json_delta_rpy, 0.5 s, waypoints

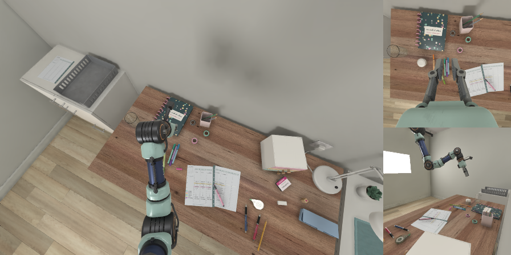R 440 218 1125, 46 7 -88, 16 -99 0, 20. Base. Camera 250 25 1763, 33 16 -93, 44 -90 0

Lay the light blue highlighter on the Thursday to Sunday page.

{"arm": {"position": {"x": 0.1, "y": 0.1, "z": -133.0}}}
